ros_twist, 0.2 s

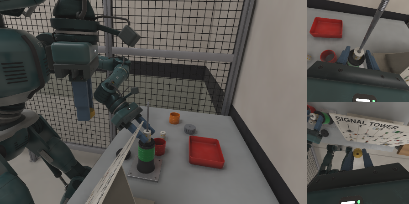R 484 -245 1084, 0 1 -100, 37 -93 -1, 27. L 559 -23 905, 80 -18 -58, -22 -98 0, 45. Base. Camera 657 -506 1217, -16 92 -36, 98 19 5

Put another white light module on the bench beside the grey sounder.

right_twist: {linear: {x: 0.000, y: 0.000, z: 0.000}, angular: {x: 0.00, y: 0.00, z: 0.00}}
right_gripper: {position: 0.000}
left_twist: {linear: {x: 0.000, y: -0.002, z: 0.000}, angular: {x: 0.00, y: 0.00, z: 0.00}}
left_gripper: {position: 0.015}
cmd_vel: {linear: {x: 0.000, y: 0.000}, angular: {z: 0.00}}
